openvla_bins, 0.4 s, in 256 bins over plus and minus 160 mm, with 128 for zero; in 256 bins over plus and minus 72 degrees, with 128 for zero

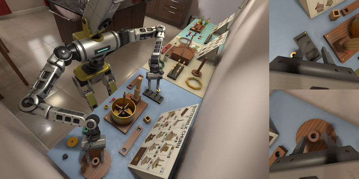R -202 363 669, 2 98 19, -98 6 -21, 58. L 142 -9 967, -1 95 31, -98 6 -21, 52. Base. Camera 1581, 12 -66 -74

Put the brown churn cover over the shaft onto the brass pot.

129 137 129 128 128 128 43 128 128 128 128 128 128 120 128 128 128
